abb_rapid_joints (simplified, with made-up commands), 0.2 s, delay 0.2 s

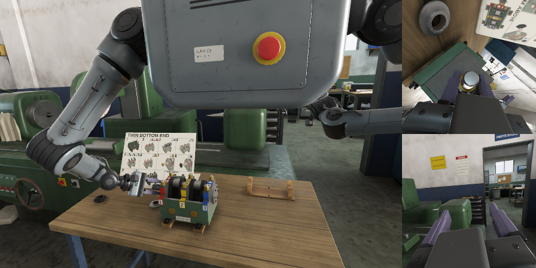R joints 20 54 -64 125 55 -19 23, 535 -206 1276, 97 16 19, 14 -98 10, 80. L joints -33 31 22 80 -67 24 104, 258 369 912, 58 -71 -41, 57 -1 82, 37. Torso joints 620. Base. Camera -452 -54 1370, 92 29 -28, 29 -96 -5
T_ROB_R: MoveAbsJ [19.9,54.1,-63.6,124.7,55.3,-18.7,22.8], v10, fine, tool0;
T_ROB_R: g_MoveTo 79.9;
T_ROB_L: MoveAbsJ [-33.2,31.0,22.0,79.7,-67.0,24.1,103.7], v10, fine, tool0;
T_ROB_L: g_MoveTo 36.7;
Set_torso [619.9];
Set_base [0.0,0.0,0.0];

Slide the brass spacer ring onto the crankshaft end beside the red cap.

T_ROB_R: MoveAbsJ [19.9,54.4,-63.5,124.7,55.2,-18.7,23.0], v10, fine, tool0;
T_ROB_L: MoveAbsJ [-33.4,29.7,21.8,81.3,-66.3,22.7,104.1], v40, fine, tool0;
T_ROB_L: g_MoveTo 0.0;
